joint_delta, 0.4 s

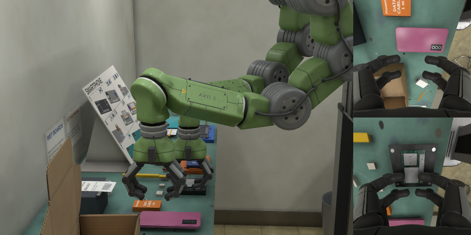R joints -44 -17 60 50 142 114 6, 370 78 15, 0 0 -100, -100 0 0, 23, tips 18 -21 131, 18 18 130, -18 13 128, -18 -13 128. L joints 16 -26 65 67 51 -136 35, 433 298 89, 0 0 -100, -100 1 0, 45, tips 18 31 131, 18 -30 131, -18 -30 131, -18 30 131. Torso joints 758. Base. Camera 286 1303 564, 9 -96 -27, -100 -9 -2

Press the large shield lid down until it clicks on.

R500500500500500500500508t500497500i500505500m500503500r500497500 Lt500500500i500501500m500500500r500500500 B500500500
